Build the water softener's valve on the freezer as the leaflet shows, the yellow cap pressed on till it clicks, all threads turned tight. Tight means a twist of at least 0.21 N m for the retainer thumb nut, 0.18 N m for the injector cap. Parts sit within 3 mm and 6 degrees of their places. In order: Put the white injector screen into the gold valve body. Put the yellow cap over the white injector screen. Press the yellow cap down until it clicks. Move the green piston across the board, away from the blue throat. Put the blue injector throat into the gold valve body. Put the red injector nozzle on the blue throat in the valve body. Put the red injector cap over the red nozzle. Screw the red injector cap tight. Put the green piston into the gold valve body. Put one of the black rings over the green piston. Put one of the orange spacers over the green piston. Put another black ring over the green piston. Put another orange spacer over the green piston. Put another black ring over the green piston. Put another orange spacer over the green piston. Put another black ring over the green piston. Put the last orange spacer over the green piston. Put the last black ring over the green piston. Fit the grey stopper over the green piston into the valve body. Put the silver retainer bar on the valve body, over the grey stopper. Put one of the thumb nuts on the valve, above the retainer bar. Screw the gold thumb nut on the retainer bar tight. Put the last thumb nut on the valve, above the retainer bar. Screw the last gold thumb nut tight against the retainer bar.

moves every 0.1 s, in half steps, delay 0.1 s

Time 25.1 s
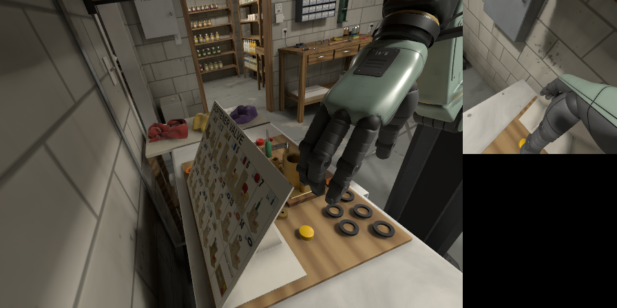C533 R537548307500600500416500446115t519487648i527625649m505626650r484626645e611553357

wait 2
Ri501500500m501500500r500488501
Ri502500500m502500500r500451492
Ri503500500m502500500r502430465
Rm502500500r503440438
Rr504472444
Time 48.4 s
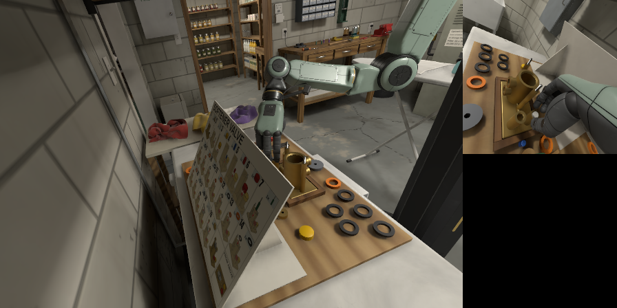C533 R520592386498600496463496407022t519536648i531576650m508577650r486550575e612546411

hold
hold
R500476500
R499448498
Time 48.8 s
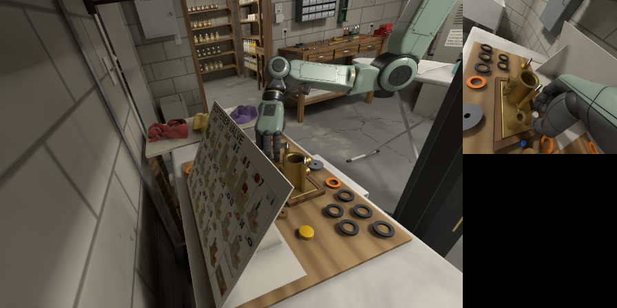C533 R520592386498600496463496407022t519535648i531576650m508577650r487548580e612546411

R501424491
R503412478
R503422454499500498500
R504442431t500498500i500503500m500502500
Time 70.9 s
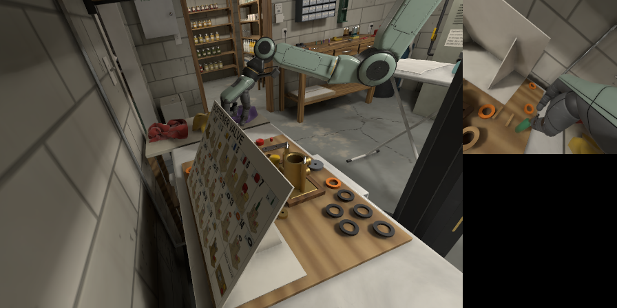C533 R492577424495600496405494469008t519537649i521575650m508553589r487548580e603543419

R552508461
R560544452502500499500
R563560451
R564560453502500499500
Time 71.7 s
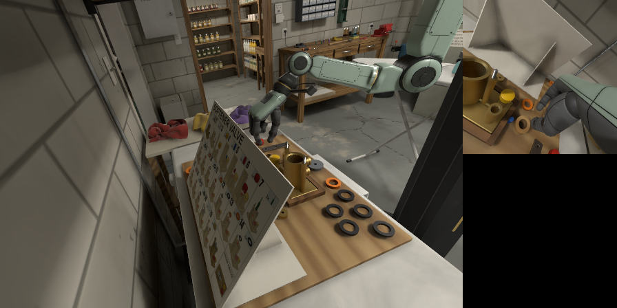C533 R517591406495600498405495469008t519537649i521575650m508553589r487548580e631549410

R516516486
R505506496
hold
hold
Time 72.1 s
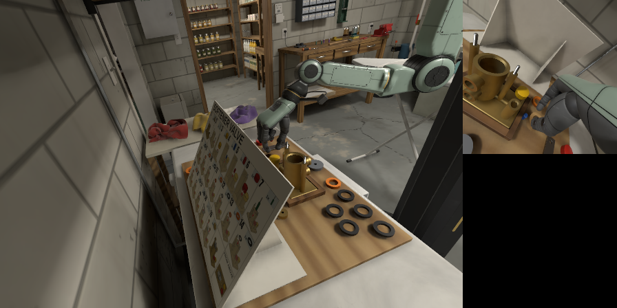C533 R521595402495600498405494469008t519537649i521575650m508553589r487548580e636550409

hold
R499516490502502499500
R499532479502504499500
R500536483500504500500
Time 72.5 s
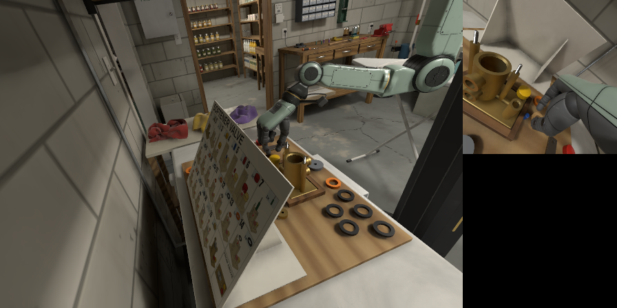C533 R521598401495600499405495470008t519537649i521575650m508553589r487548580e636550409

R499534492
R501526496
R500518500
R501510502
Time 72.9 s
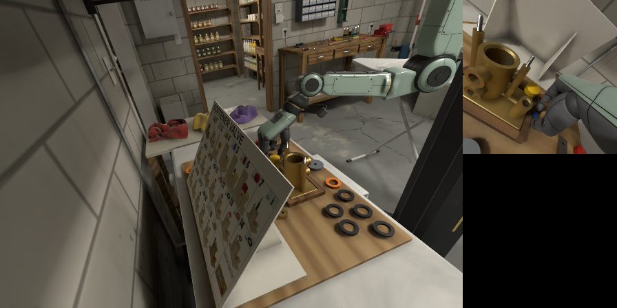C533 R521605399495600499404495471008t519537649i521575650m508553589r487548580e637550409

hold
hold
hold
R499500498501500497500
R499500498501498497500t501503500
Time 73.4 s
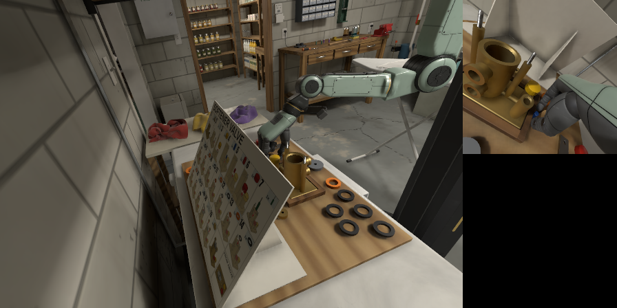C533 R521606399495600499404495471008t519537649i521575650m508553589r487548580e637550409

Rt500506500i500497501
R500500500t501506500
Rt501506499i501495500
Rt501506500i501493500
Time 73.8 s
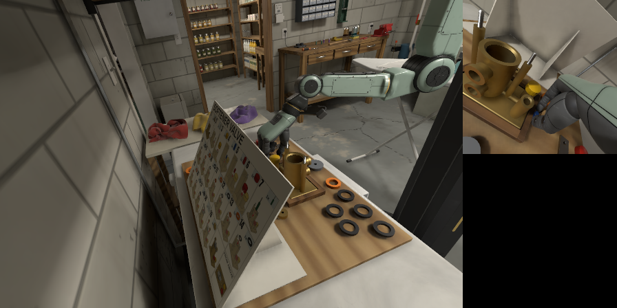C533 R521606399496600499404496471002t519542649i521574651m508553589r487548580e637550409

Ri501493500
Rt500501500i500497499
Rt501504498i501494497m500500499r500500499
Rt501508496i502491496m500499496r500500496
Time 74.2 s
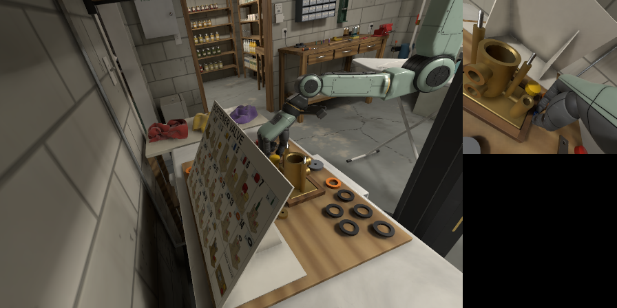C533 R521605399496600499404496471000t519543649i521571651m508553589r487548580e637550409

Rt501507497i501492497
Rt501508498i501492498m500500496r500500496
Ri501491497m500500496r500500497
Rt501505499i501494499m500500496r500500497
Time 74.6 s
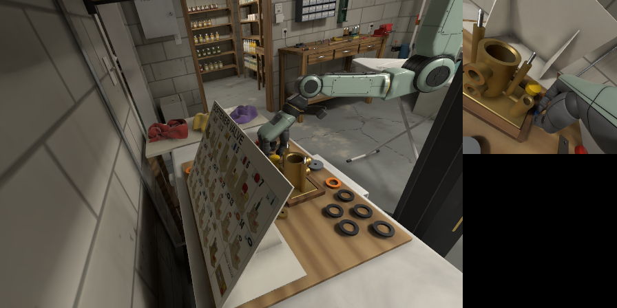C533 R521606399496600499404496471000t519544648i521570650m508552585r487549575e637550409

Rt501503499i501495499m500500496r500501497
Rt501505498m500500497r500501497
Rt501504499m500501498r500501498
Rt501505499i501494498r500501499
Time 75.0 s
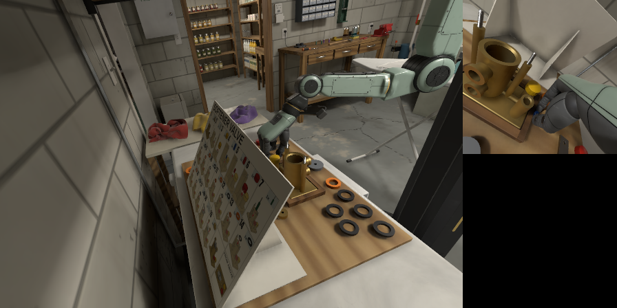C533 R521606399496600499404496471000t519544648i521570651m508552580r487550571e637550409

Rt501506498m500501499r500501499
Rt501507498i501492498m500501498r500501498
Rt501508497i501491497m500501497
R500496500t502509498i502490497r500501498
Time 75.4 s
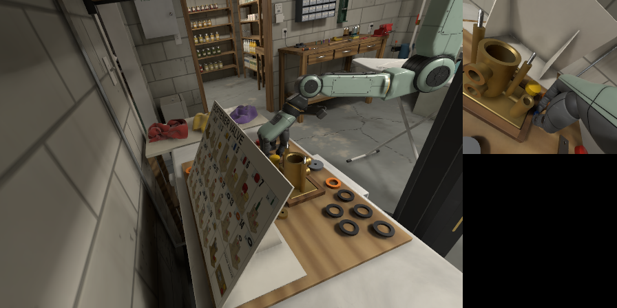C533 R521606399496600499404496471000t519544648i521570651m508554578r487551570e637550409

R500488500t502509497
R501480497t501508498i501492497m500500499r500501499
R501470497t501505498i500495498
R503458497500502500500t501504499i500496499m500499501r500499501
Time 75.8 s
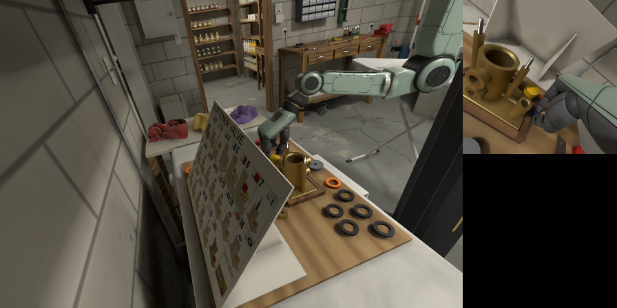C533 R521602399496600499405496471000t519544648i521570650m509554576r486552568e637550409

R509450490500510500500m500499503r500499502
R517444481500520500500r500499503
R523436475500526500500i501495498m500500503r500499502
R526430472500528500500t500506499i501494498m500500501
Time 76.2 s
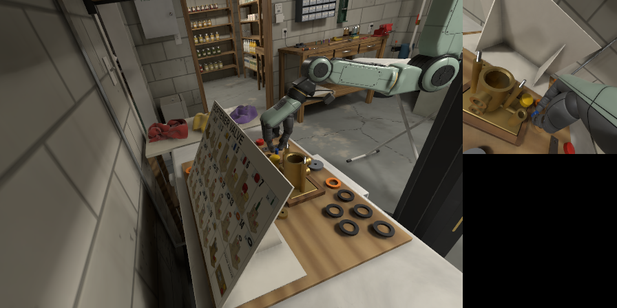C533 R524590396496600500402496481000t520544648i521570651m509553579r487551570e639550409

R523438475500528500500t500507498i501493498m500500499r500500499
R519458481500526500500t501508498i501492498m500500497r500501498
R514490485500516500500t501509497i501491497
R510518486500508500500t501509497i502490497m500501498r500501498
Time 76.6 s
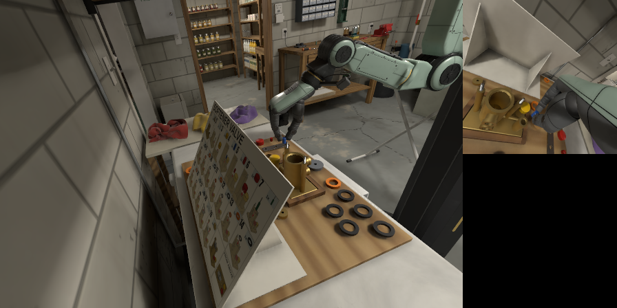C533 R529579391495600500400495501000t520544649i521570650m509553578r487551569e642549410

R506534494t501508497i501492497
R503538497t501504499i501495499
R502524499i500496499m500499501r500499501
R500508500m500499503r500499502
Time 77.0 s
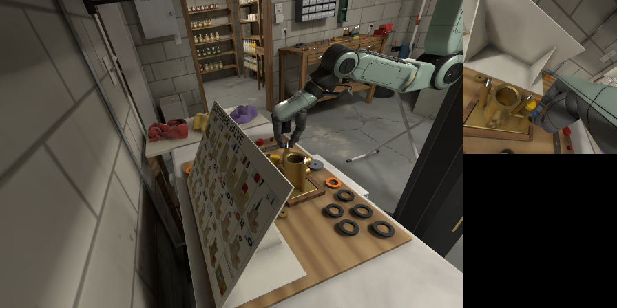C533 R530586390495600501400495503000t520544648i521570650m509554577r486552568e645549411

Rt500504499r500499503
hold
hold
hold
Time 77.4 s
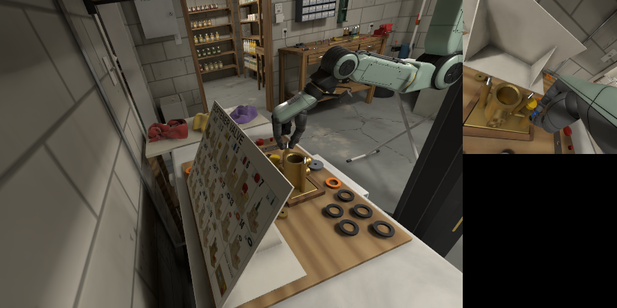C533 R530586390495600501400495503000t520544649i521570651m509553579r487550571e645549411

hold
R501506504m499500501r500500501
R502514506
R501518504
R502518499
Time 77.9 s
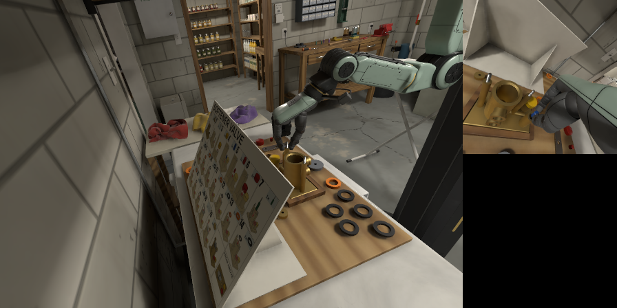C533 R530588390495600501400495503000t520544649i521570651m508553580r487550572e646549411

R500512500
R500504500
hold
hold
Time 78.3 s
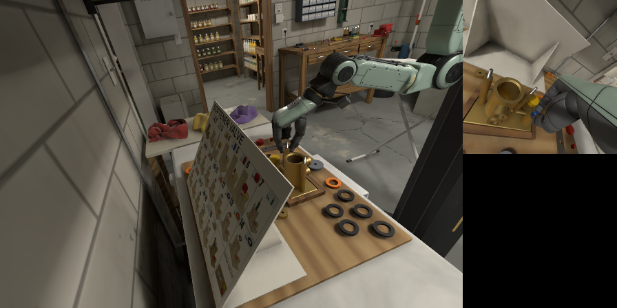C533 R530590390495600501400495503000t520544649i521570651m508553580r487550572e646549411

Rt500503499i500497499
Rt500501500i500499500
Rt500499500i500501500
hold
Rt500499500i500501500
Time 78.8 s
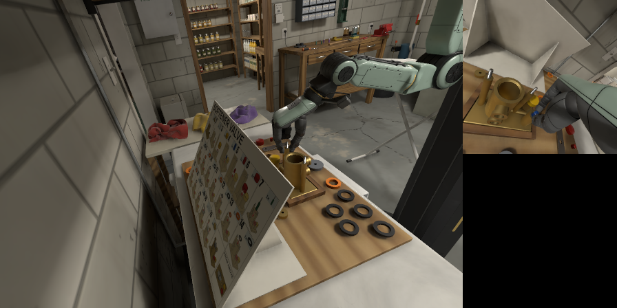C533 R530590390495600501400495503000t519543649i521571651m508553580r487550572e647549411

Rt500499500i500501500
Rt500497500i499503500
Rt500496500i499504500
Rm500500502r500499503
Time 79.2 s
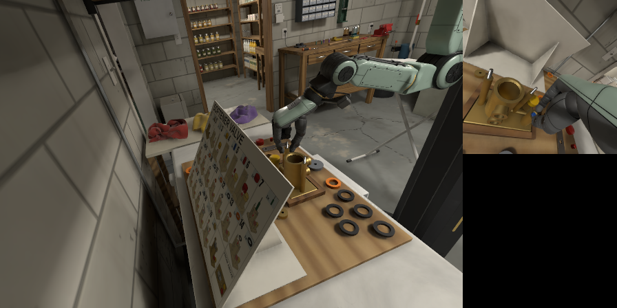C533 R530590390495600501400495503003t519541649i521573651m508553580r487550572e647549411

Ri500501500r500499505
Rm500500503r500499506
Rm500500503r500499504
Rr500499503
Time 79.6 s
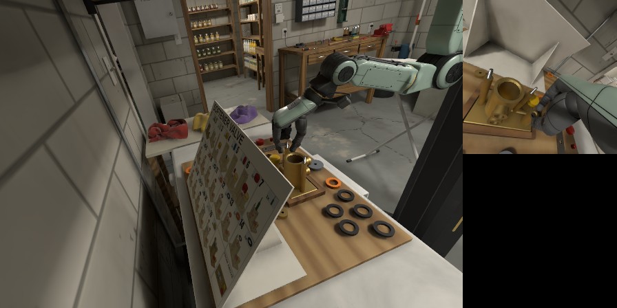C533 R530590390495600501400495503006t519538649i521575651m508553583r487549577e647549411

Rm500500503
Rm500500503
R500498500
R500488500m500500502
R500480500m500500502
R500478500
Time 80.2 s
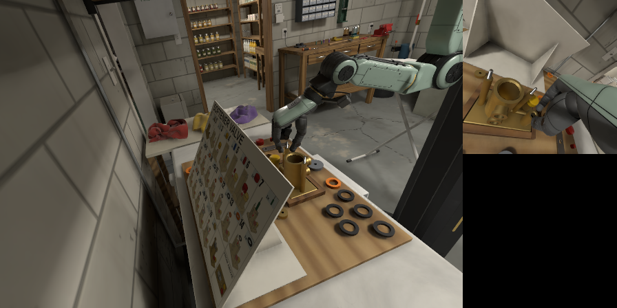C533 R530589390495600501400495503006t519538649i521575651m508553587r487548579e646549411

R500480500m500500502
R500488500
hold
hold
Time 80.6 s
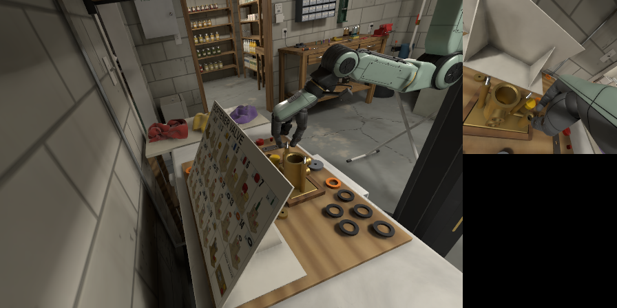C533 R530585390495600501400495503006t519538649i521575651m508553590r487548579e646549411

hold
Rt500494501i500507501m500499504
Rt500479503i501523503m499504524
Rt500463502i504535502m498531550
Rt501461499i508540498m500557552
Rt500468496i507529495m501566533
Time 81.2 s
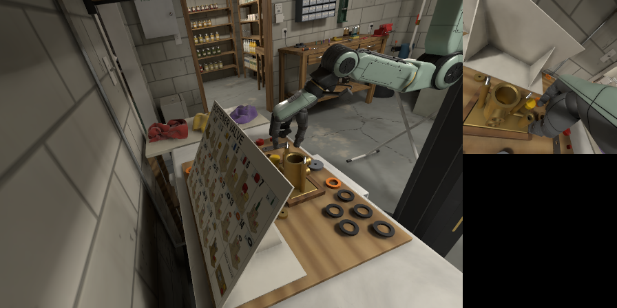C533 R530585390495600501400495503039t519519652i522597654m507558617r487548579e646549411

Ri506515496m502541509
Rm501522501
hold
R499500503t500501500i501501499m500496500
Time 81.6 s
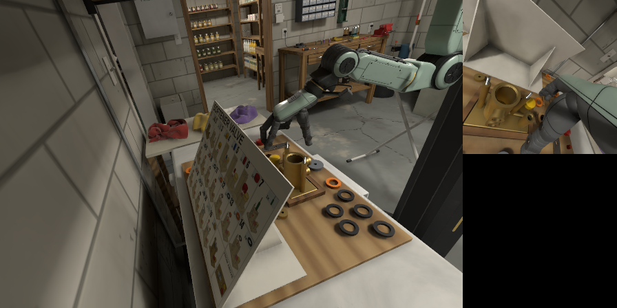C533 R530585390495600501400495503114t519488648i530621651m508621650r487548579e646549411

R498504518500498500500t500505501i501498499m500489499
R498506532500496500500t500509501i500495499m500489500
R499508539500494500500t500510501i500493499m500491500
R497508541500494500500t500511500i500492499m500491500
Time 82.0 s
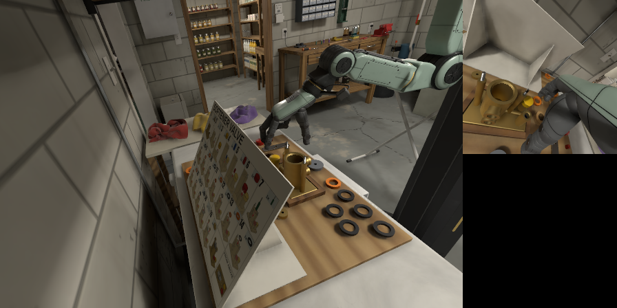C533 R530586394495600500400495502104t519492648i531617651m508615649r487548579e646549410

R497510541500496500500t500511500i500491500m500490500
R497510541500496500500t500511500i500490500m500489500
R497508541500494500500t500511500i500489500m500489500
R497508541500494500500t500511500i500489500m500489500
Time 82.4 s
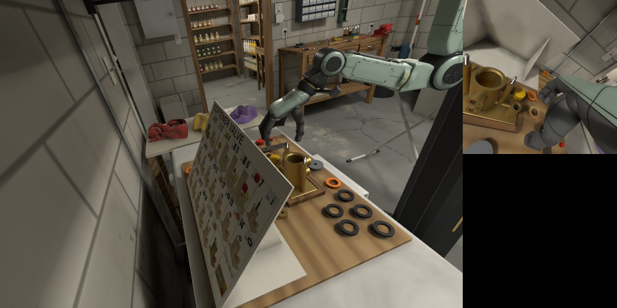C533 R529588403495600500400495498079t519506649i531606650m508603650r487548579e647549409

R497510541500494500500t500510500i500489500m500489500
R497510541500494500500t500510500i500489500m500489500
R497508541500496500500t500509500i500489500m501489500
R497508541502496499500t500509500i500489500m501489500
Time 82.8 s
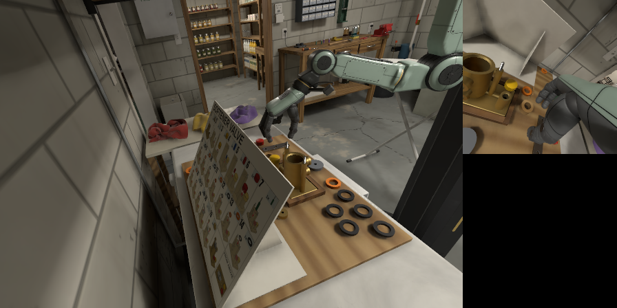C533 R529590412495600499400495492052t519519649i531592650m508589650r487548579e645549408

R497510541503494501500t500510500i500489500m500489500
R497510541500494500500t500510500i500494500m500495500
R497508541500496500500t500511500i500494500m500496500
R498508543500496500500t500501499i500497499
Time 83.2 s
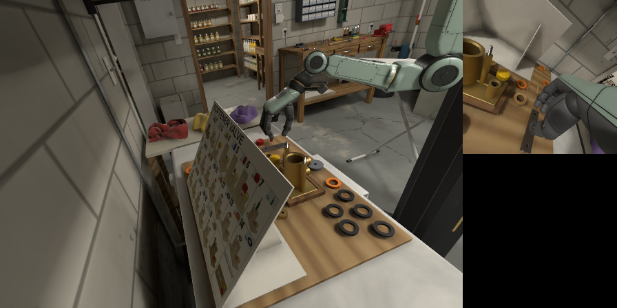C533 R528592422495600499401495488028t519530649i531579650m508576650r487548579e642549408

R499510540500494500500t501504499i500495499m500495499r500500498
R497508541500494500500t500501500i500498500m500499500r500500501
R497508541502494499500t500501500i500501500r500500501
R497510541502494499500t500505499i500499499m500499499r500500499
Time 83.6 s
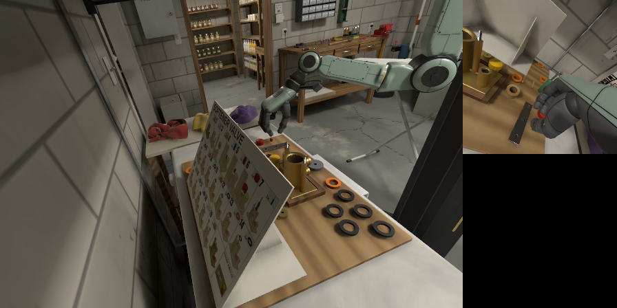C533 R527594431495600498401495484018t520536648i531574649m508573649r487548579e638550409

R497510541500496500500t500502500i500501500m500501500r500501500
R497508541500496500500t500502500i500499500m500499500
R499508539500494500500t500504499i500498500m500498500r500500498
R497506533t501508498i499495499m499496499r500500496
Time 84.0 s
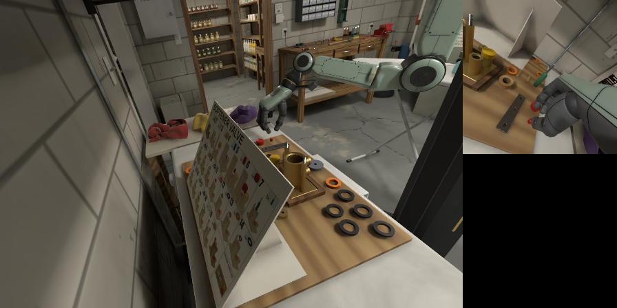C533 R527596440495600498402495480017t520538648i531575649m508574649r487549579e633549411

R498504520502498499500t500499501i500501501m500502501r500499501
hold
Rm500504501r500500503
hold
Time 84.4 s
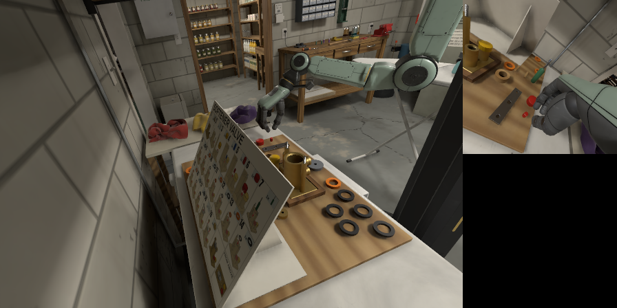C533 R526597445495600499403495478014t520540648i530574650m508573650r487548579e631549413

hold
hold
R500520487
R502538474
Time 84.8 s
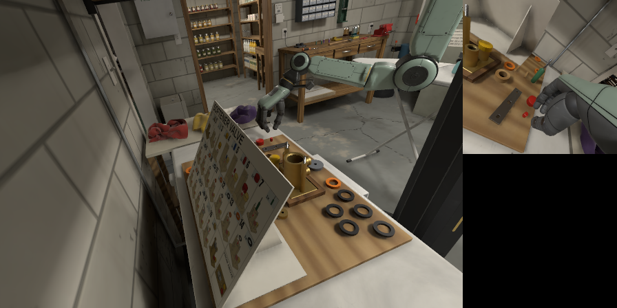C533 R526598445495600499403495478017t520538649i531575650m508575650r487548580e631549413

R501542478
R500536487499500503500t500503500i500497500m500498500
R501524496t500507500i500494500m500495500
R500510500m500495500
